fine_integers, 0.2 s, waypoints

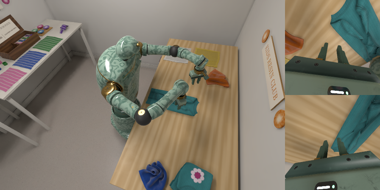R 535 -124 964, 0 0 -100, -61 79 0, 30. L 618 127 962, 1 0 -100, -86 -51 -1, 30. Base. Camera 578 -736 1894, -27 54 -80, 94 34 -8
53525,-12364,96411,-10169,29707,26,2981,61847,12748,96239,-27216,15575,-47,2986,0,0,0

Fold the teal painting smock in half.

54962,-12332,96151,-6060,30829,12,2981,62094,12622,95978,-26732,16425,-48,2986,17,2,0
